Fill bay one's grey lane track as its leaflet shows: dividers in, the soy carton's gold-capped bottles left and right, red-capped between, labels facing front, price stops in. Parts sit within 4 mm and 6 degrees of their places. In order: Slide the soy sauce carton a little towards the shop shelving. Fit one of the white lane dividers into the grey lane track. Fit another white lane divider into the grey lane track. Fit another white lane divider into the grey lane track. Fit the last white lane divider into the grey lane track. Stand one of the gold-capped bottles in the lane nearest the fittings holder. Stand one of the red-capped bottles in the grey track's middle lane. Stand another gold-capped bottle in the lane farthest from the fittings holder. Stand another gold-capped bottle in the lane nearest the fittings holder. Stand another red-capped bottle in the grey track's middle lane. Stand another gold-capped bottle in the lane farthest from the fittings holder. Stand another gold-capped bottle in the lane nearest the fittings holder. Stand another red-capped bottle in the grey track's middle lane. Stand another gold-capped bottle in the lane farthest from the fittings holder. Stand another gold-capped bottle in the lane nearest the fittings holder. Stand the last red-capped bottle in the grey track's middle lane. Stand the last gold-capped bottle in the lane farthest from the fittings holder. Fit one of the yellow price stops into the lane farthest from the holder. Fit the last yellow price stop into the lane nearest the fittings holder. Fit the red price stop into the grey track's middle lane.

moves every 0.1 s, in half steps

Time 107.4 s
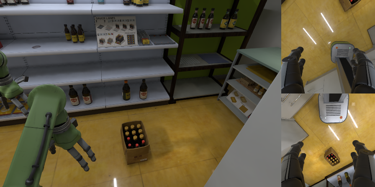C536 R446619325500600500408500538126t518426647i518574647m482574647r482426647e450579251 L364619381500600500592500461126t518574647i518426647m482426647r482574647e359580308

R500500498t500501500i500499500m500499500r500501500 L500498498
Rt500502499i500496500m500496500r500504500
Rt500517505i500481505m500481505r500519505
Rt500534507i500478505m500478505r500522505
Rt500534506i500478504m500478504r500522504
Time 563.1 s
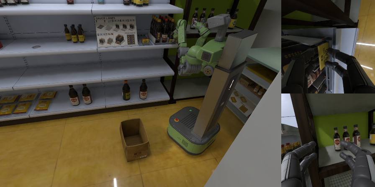C536 R646577675498483599599511503064t518460646i518540647m482541646r482460647e643664617 L590630679485584552515554417015t519505645i518474647m482474647r482499638e601625586

Lt500508502i500500499m500499500r500507504
Lt500504500
Lm500501500r500504503
Lr500503502
Lr500503502
Lr500503502
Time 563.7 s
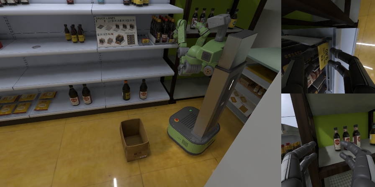C536 R646577675498483599599511503064t518460646i518540647m482541646r482460647e643664617 L590630679485584552515554417022t519512646i518474646m482474647r482508644e601625586

hold
Lr500502502
Lr500502502
L500488497r500502502
L500476497
L501462492
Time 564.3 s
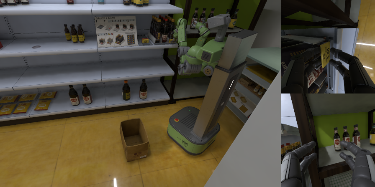C536 R646577675498483599599511503064t518460646i518540647m482541646r482460647e643664617 L590627679485584552515554417022t519512646i518474646m482474647r482511647e601623587

L502454483
L502452459
L496460439
L460476439
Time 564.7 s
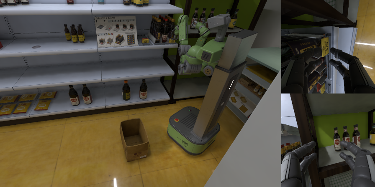C536 R646577675498483599599511504064t518460646i518540647m482541646r482460647e643664617 L590619672485584553514555417022t519512646i518474646m482474647r482511647e601619582

L421488454499500498500
L397496463
L391498468
L394498469
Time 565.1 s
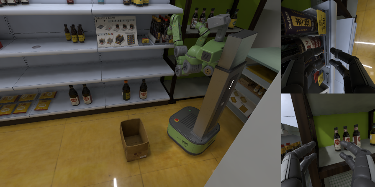C536 R646577675498483599599511504064t518460646i518540647m482541646r482460647e643664617 L568617663486584552515554417022t519512646i518474646m482474647r482511647e591619577

L395496467
L394498469
L392500470
Re502500499 L393500477e439504501
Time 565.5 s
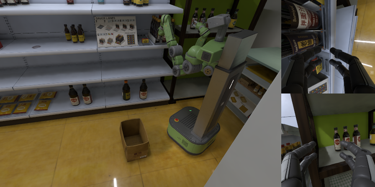C536 R646577675498483599599511504064t518460646i518540647m482541646r482460647e643664617 L548617658486584552515554417022t519512646i518474646m482474647r482511647e579618574

L393500487503498500500
L397506507504498499500
L404510528506498498500
L421512542506496498500
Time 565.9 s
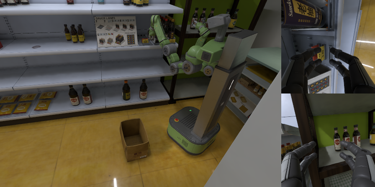C536 R646577675498483599599511504064t518460646i518540647m482541646r482460647e643664616 L523619660488583554517555418022t519512646i518474646m482474647r482511647e566616577

L439512545506496498500
L461508535506496501500
R503498497 L478502521
L492500509504498502500
